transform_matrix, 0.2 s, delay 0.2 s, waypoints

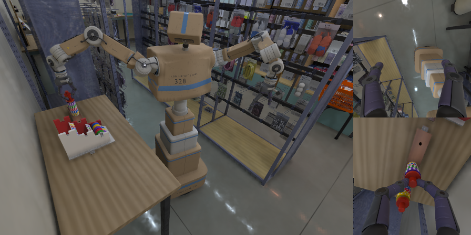R -147 -718 166, 0 0 -100, 48 -88 0, 11, tips 0 -13 145, 0 15 145. L 453 281 234, 0 0 -100, 0 -100 0, 126, tips 0 75 146, 0 -74 147. Base. Camera 1016 -545 772, -71 37 -60, 42 90 5
right matrix: 0.876 0.482 -0.005 -0.147 0.482 -0.876 0.001 -0.718 -0.003 -0.003 -1.000 0.166; gripper: 0.011; thumb: 0.000 -0.013 0.145; index: 0.000 0.015 0.145
left matrix: 1.000 0.000 -0.002 0.453 0.000 -1.000 0.001 0.281 -0.002 -0.001 -1.000 0.234; gripper: 0.126; thumb: 0.000 0.075 0.146; index: 0.000 -0.074 0.147
base: 0.000 0.000 0.000

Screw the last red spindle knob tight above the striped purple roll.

right matrix: 1.000 -0.021 -0.005 -0.146 -0.021 -1.000 0.001 -0.719 -0.005 -0.001 -1.000 0.162; gripper: 0.000; thumb: 0.000 0.006 0.135; index: 0.000 -0.014 0.130
left matrix: 1.000 0.000 -0.001 0.453 0.000 -1.000 0.001 0.279 -0.001 -0.001 -1.000 0.235
base: -0.001 0.000 0.000
